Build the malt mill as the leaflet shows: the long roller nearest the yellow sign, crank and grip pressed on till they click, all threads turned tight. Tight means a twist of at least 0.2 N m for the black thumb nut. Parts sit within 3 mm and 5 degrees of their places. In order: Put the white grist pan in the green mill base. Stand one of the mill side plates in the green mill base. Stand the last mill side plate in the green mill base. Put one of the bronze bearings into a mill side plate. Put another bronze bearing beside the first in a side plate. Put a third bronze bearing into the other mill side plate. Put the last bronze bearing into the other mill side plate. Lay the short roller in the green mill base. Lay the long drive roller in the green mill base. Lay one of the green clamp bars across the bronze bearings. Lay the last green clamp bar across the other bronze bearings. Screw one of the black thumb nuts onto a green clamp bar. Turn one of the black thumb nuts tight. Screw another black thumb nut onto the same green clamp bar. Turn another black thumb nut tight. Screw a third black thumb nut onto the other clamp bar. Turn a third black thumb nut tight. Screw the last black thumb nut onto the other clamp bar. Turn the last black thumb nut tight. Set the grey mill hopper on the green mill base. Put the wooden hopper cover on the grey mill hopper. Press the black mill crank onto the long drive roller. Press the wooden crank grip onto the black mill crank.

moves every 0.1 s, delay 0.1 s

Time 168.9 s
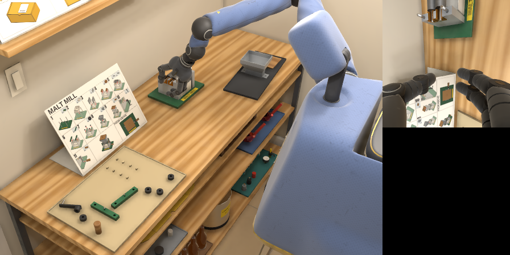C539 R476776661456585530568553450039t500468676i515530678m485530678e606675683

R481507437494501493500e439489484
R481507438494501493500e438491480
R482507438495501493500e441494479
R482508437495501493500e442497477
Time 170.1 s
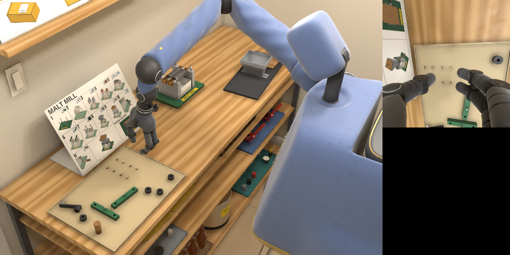C539 R453790580485598510577518439039t500468676i515530678m485530678e531669648

R483515442495501494500e460513462
R483518443495501494500e462522464
R485520450496501495500e468523468
R489521460497500496500
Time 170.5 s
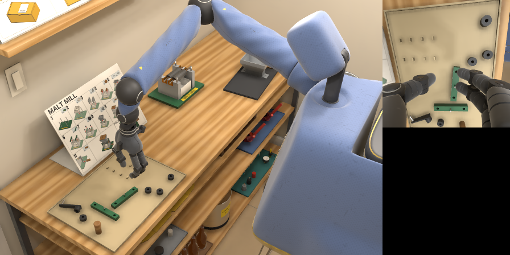C539 R445797554495600504577506437039t500468676i515530678m485530678e513672629

R493518473497500498500
R497514486
R499508495
R500502498500500500500
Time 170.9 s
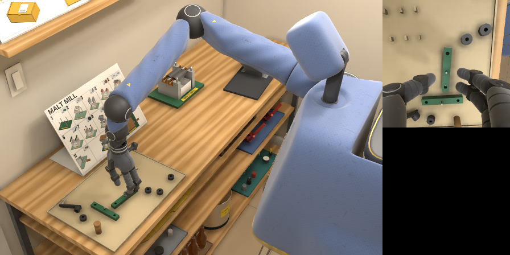C539 R442806542500600500577500436039t500468676i515530678m485530678e505679621

R500499499
hold
hold
hold
R501499500
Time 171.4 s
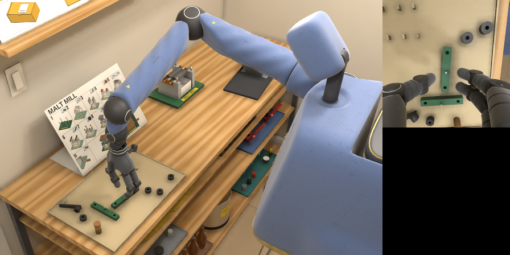C539 R442807542500600500577500436039t500468676i515530678m485530678e505680620

R501500500
hold
hold
hold
R501503499
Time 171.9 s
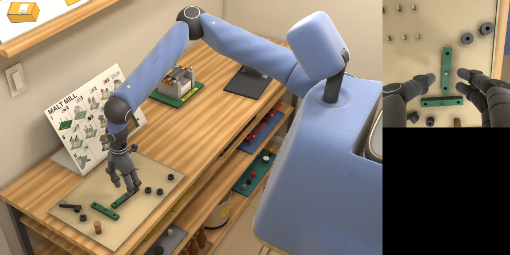C539 R442807542500600500577500436039t500468676i515530678m485530678e505680621

R501509499t500505499i500496499m500496499
R500516499t500503500i500497500m500497500
R500521499t500505499i500496499m500496499
R500519499t500513497i500490498m500490498
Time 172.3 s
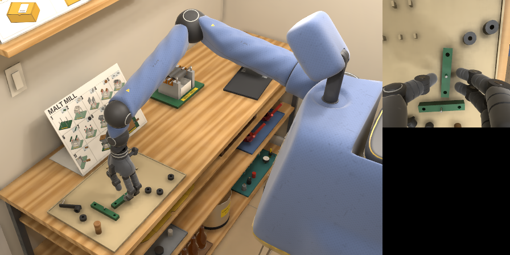C539 R442812542500600500577500436034t500471676i515527678m485528677e504683621

R500512499t500502500i500499500m500499500
R500505499t500496501i500503501m500502501
Rt500493502
hold
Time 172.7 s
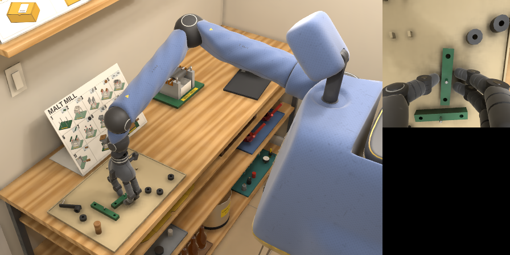C539 R442817542500600500577500436029t500474676i515526677m485525677e503688620

hold
Rt500503500i500497500m500497500
Rt500511500i500489500m500489500
Rt500511500
Rt500501500i500499500m500500501
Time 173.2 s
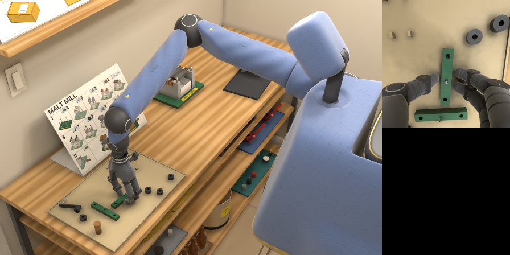C539 R442817542500600500577500436024t500476676i515524678m485523678e503688620

Rt500505497i500497498m500496498
Rt500516493i500489496m500488495
Rt500524488i500481492m500480491
Rt500522489i500482493m500481492
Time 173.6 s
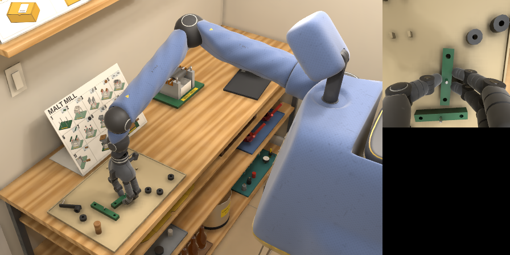C539 R442817542500600500577500436015t500481675i515519677m485519678e503688621

R501497498t500523490i500481493m500480492
R501492499t500522490
R501486502500501500500e503490502
R503480513500504500500
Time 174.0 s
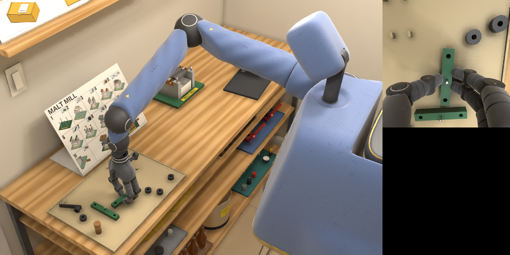C539 R442816542500600500577500436014t500482675i515519677m485518677e503687621

R506475527500507500500
R510475542499510500500
R512478553499513500500
R513480559499515500500e538491542
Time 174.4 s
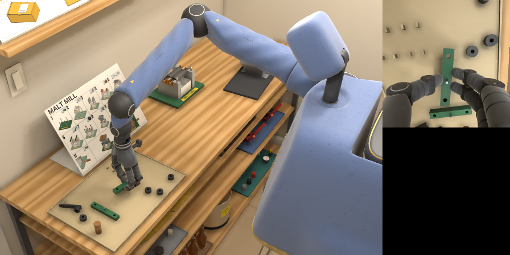C539 R444807554499600500570500429014t500482675i515519677m485518677e511681630

R514482560499515500500e539491539
R514484560500515500500e540494537
R514485560500515500500e541496535
R513485561499515500500e541498533
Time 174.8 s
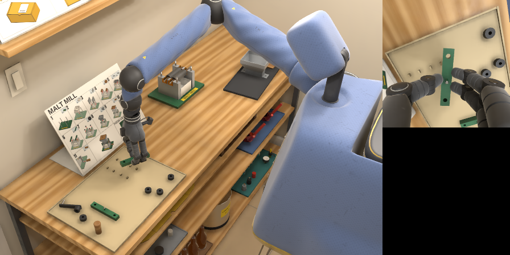C539 R450800580498600498552499415014t500482675i515519677m485518677e529677648

R513486561499516500500e540500530
R514487561500516499500e538500526
R514486561500515499500e537499523
R514486560499515500500e537492519
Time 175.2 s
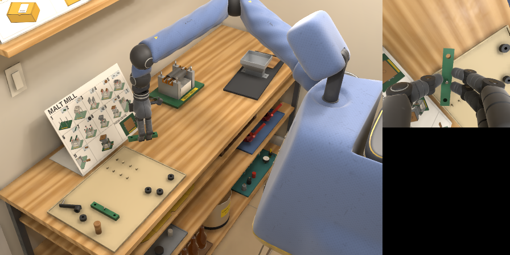C539 R456794608498600497531498405014t500482675i515519677m485518677e547676662

R514487560499516500500e534484514
R514487561500515500500e531488512
R513487561500515500500e530497513
R514488561499516499500e528503513
